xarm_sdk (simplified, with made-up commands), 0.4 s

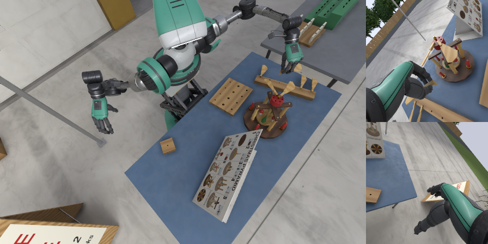R 111 -508 1076, 0 0 -100, 67 -74 0, 96, tips 15 -12 123, 21 106 124, 4 106 125, -13 107 122, -28 104 102. L 533 322 1005, 3 -2 -100, -83 56 -4, 5, tips 15 -36 124, 24 -57 125, 6 -57 125, -10 -43 56, -22 -42 51. Base. Camera 685 -471 1744, -41 24 -88, 70 70 -13
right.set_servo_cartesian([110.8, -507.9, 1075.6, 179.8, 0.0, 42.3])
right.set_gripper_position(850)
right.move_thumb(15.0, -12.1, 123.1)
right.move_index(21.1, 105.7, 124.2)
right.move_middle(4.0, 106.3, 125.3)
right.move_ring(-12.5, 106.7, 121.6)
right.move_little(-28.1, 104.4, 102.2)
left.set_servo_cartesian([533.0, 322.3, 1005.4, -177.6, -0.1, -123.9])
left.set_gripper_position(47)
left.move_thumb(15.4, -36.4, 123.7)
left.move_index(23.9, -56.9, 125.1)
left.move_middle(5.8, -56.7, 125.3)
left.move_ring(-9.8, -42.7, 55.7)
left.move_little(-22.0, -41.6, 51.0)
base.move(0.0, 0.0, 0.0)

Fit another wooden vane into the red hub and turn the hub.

right.set_servo_cartesian([110.8, -508.0, 1074.8, 179.9, 0.0, 42.3])
right.move_thumb(14.9, -12.0, 123.1)
right.move_index(21.1, 105.6, 124.3)
right.move_ring(-12.6, 106.7, 121.6)
left.set_servo_cartesian([581.3, 247.7, 1045.9, -176.7, 0.9, -146.0])
left.set_gripper_position(0)
left.move_thumb(16.4, -49.3, 119.2)
left.move_index(22.7, -51.0, 123.1)
left.move_middle(5.5, -50.0, 122.3)
left.move_ring(-9.9, -42.1, 55.9)
left.move_little(-21.6, -41.6, 50.9)
base.move(0.0, 0.1, 0.0)
